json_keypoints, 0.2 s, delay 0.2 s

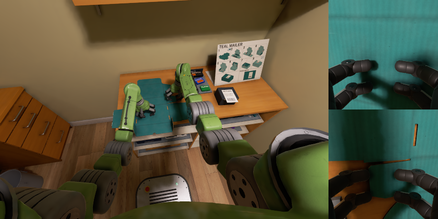R 662 -162 775, 0 18 -98, 0 98 18, 33, tips 18 -26 132, 18 23 131, -18 23 130, -18 -25 131. L 558 36 765, 0 -22 -98, 0 98 -22, 30, tips 18 23 130, 18 -23 130, -18 -23 131, -18 24 130. Base. Camera 100 -12 1472, 56 -8 -82, -15 -99 0
{"right": {"points": [662.1, -183.9, 893.5, 662.3, -188.2, 770.8, 662.5, -136.5, 780.2], "thumb": [18.3, -25.6, 131.5], "index": [18.4, 23.0, 130.8], "middle": [-18.4, 23.0, 130.5], "ring": [-18.4, -25.4, 131.5]}, "left": {"points": [557.3, 62.6, 882.4, 557.8, 60.6, 759.9, 557.7, 11.8, 770.9], "thumb": [18.2, 23.0, 130.3], "index": [18.4, -22.9, 130.3], "middle": [-18.4, -22.9, 130.8], "ring": [-18.4, 23.5, 130.4]}, "base": [0.0, 0.0, 0.000]}

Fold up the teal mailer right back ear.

{"right": {"points": [661.3, -161.0, 930.1, 662.4, -158.7, 807.7, 662.6, -111.6, 818.2], "thumb": [18.3, -20.5, 129.5], "index": [18.4, 22.5, 130.7], "middle": [-18.4, 23.2, 130.6], "ring": [-18.4, -20.2, 129.4]}, "left": {"points": [555.3, 64.5, 867.8, 555.4, 62.7, 744.6, 555.0, 8.4, 758.1], "thumb": [18.2, 29.1, 136.3], "index": [18.4, -23.2, 130.4], "middle": [-18.4, -23.4, 131.0], "ring": [-18.4, 28.6, 133.5]}}
